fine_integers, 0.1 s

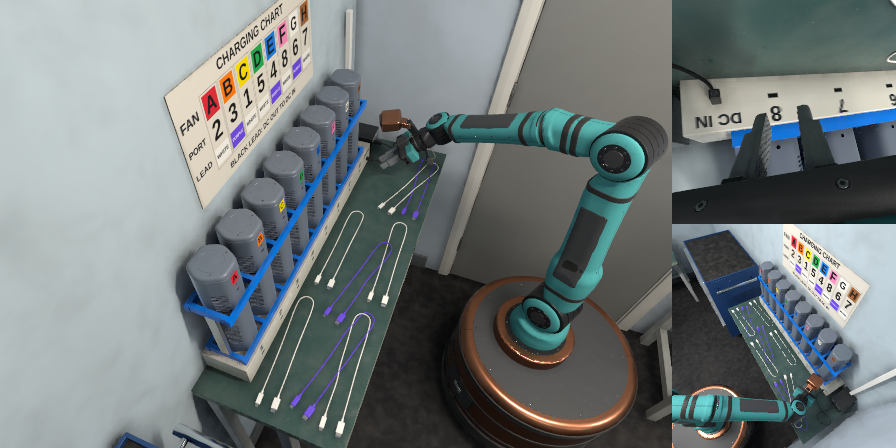R 733 -118 862, 68 42 -60, -54 84 -1, 26. Camera 308 947 1833, 33 -57 -75, -87 -50 0
73256,-11755,86242,-6304,21448,3002,2573

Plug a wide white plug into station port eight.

69881,-8284,86766,-9405,20539,4695,2573
